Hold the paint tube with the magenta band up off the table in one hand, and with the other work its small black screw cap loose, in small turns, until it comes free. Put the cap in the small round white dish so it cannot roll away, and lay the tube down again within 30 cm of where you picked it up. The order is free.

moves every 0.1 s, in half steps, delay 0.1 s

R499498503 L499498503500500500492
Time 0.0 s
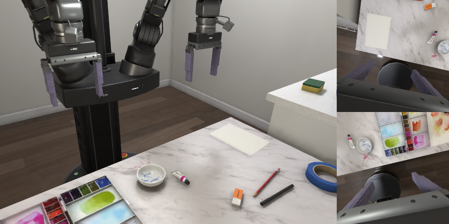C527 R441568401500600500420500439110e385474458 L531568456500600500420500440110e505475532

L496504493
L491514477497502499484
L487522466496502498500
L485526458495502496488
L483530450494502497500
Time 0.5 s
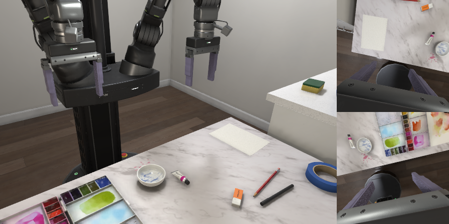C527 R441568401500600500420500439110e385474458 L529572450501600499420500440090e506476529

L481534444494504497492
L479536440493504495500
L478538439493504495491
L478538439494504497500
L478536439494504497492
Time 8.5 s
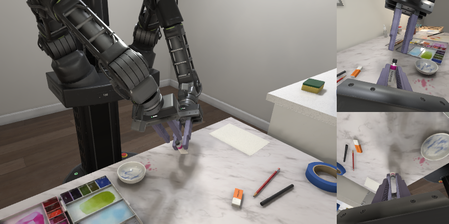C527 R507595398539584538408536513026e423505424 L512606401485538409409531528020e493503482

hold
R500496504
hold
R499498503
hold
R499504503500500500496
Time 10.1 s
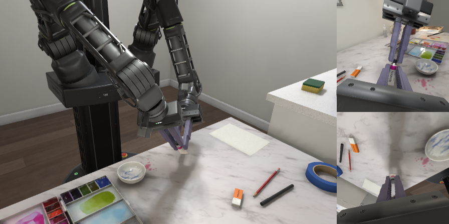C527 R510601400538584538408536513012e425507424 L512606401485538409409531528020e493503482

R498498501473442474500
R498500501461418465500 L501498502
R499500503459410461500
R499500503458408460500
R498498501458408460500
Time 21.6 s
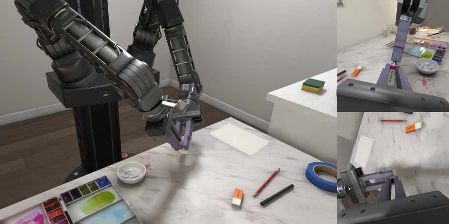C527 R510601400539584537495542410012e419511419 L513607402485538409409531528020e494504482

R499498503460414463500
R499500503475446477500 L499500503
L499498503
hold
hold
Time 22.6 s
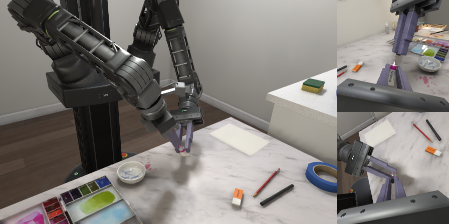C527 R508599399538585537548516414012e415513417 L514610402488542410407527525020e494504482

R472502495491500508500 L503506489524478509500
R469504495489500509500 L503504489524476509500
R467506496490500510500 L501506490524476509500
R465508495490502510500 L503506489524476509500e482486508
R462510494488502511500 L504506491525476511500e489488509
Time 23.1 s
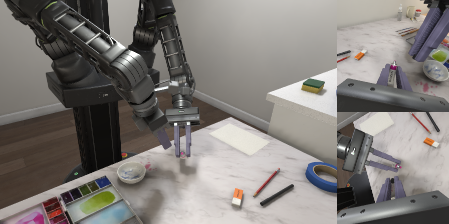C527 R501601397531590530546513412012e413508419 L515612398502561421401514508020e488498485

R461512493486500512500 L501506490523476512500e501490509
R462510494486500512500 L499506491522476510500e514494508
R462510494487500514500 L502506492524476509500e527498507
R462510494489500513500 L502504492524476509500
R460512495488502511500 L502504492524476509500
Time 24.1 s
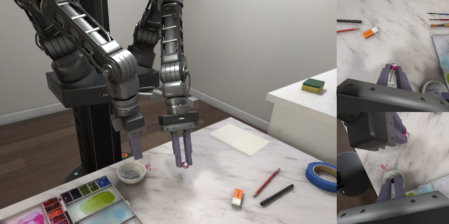C527 R480608393511599508543502410012e410498425 L515616392514591460406500465020e499500486

R480518498492500507500e501502497 L499508494522476510500
R491520501 L499512494521480509500
R497522502 L498522497513488506500
R498518501 L498528501505494501500
R499510503 L499518503
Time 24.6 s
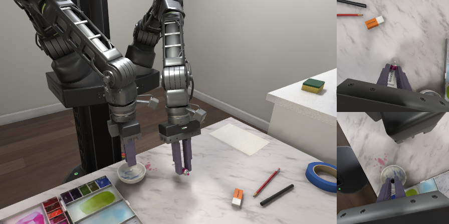C527 R476614392507600504543500410012e411498425 L515620391512597479414500450020e500512479

hold
R499498503
hold
R501500502 L501500502
R501510502 L501506502
R500524500 L499514503
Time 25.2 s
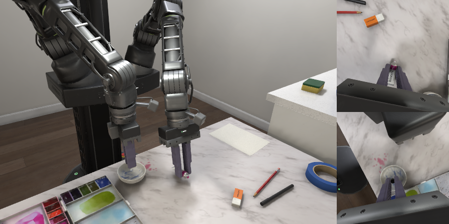C527 R476615392507600504543500410012e411499425 L515622390513597479414500449020e499514478

R500532500 L499514503
R500534500 L501512502
R499528503 L501512502
R499520503498502501510 L499510503500500500514
R499510503498502501507 L499504503
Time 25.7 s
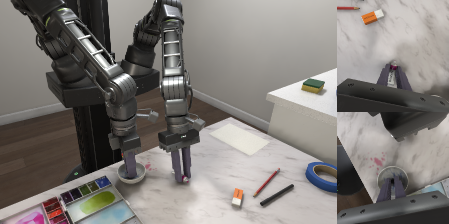C527 R476624392506600504543500410012e414503422 L515627390513597479414500449020e499516477

hold
hold
hold
hold
hold
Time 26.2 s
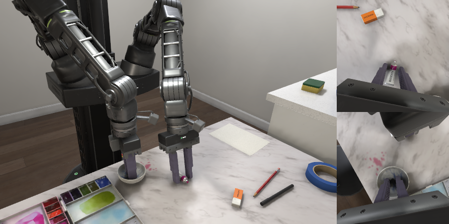C527 R476625392506600503542500409019e414504422 L515627391513597479414500449034e499517477

hold
R501482502 L499482505
R499464503500500500503 L496464509500500500506
R496450505 L496450516
R490446503500500500520 L495444524500500500518
R481440504 L497436532
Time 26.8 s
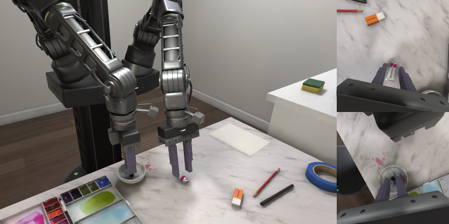C527 R476618392506600503542500409019e412500424 L514621392513597479414500449034e499511479

R473436506500500500524 L500432537500500500526
R473442506 L501440534
R477456504 L499454526
R486476504 L499474514501500502500
hold
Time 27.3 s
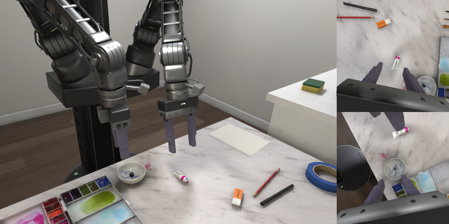C527 R470603392507600503542500409050e404491430 L514605400513597479414500449060e499498489

hold
hold
hold
hold
hold
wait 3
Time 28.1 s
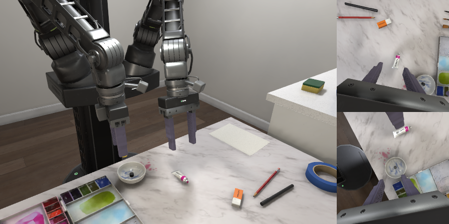C527 R469602392506600503542500409050e404491430 L514604401512597479414500449060e500497489

hold
hold
hold
hold
hold
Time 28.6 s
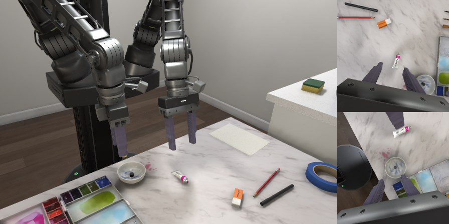C527 R469602392506600503542500409050e404491431 L514604401512597479414500449060e500497489

hold
hold
hold
hold
hold
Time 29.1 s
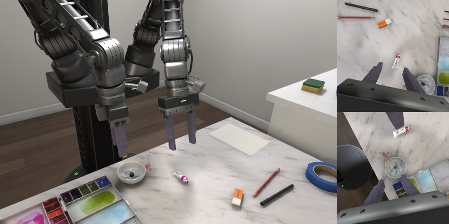C527 R469602392506600503542500409050e404491431 L514604401512597479414500449060e500497489

done
